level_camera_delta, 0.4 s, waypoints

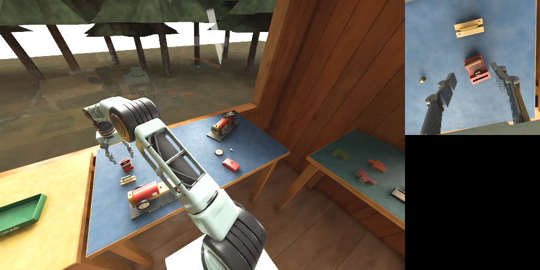R -434 574 481, 1 100 0, -86 0 -50, 74. Base. Camera 677, 0 65 76, 100 0 0

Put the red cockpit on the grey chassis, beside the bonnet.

R481508516501482501500
